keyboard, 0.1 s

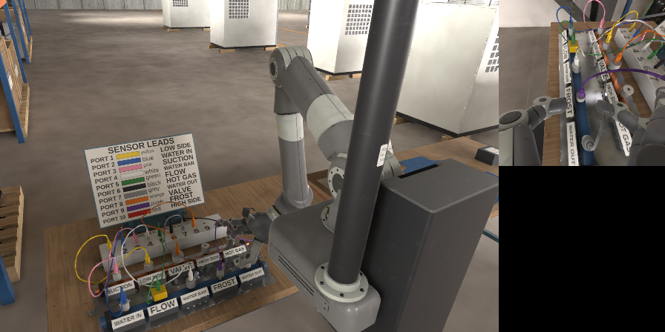R -33 767 887, -71 67 -21, -30 -2 95, 45, tips 0 -36 158, 30 124 157, 0 33 160, -30 124 157. Base. Camera 898, 1 45 89, 100 -3 0

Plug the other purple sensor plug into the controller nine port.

> d8 r10 w1 k1 l4 x1
